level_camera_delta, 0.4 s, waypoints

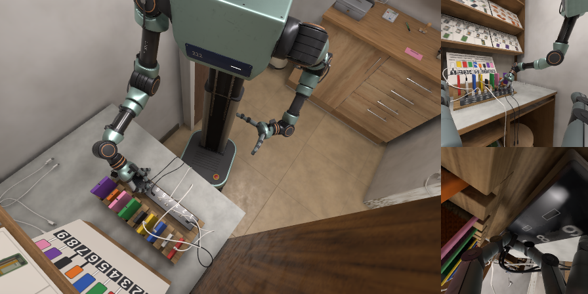R -218 931 229, 54 74 -41, 11 42 90, 49, tips 0 -13 146, 12 104 128, -12 2 142. L 201 800 461, -94 -20 -27, -29 5 96, 126, tips 0 96 132, 12 -103 128, -12 -103 128. Base. Camera 1848, 11 90 43, 99 -12 0

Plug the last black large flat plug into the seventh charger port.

R500502500501500500517t500488497i500500500m500515503 L500500499500500500500t500500500i500500500m500500500 B500500500
